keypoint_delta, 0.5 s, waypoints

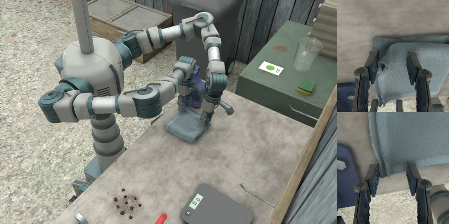R 73 954 967, -2 99 -15, -63 -13 -76, 42. L 166 956 878, -13 99 -5, -64 -12 -76, 42. Base. Camera 1001, 0 72 70, 100 0 0

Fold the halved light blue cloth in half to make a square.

R475438495532497540494506495 L498438476497506493533498536 B500500500
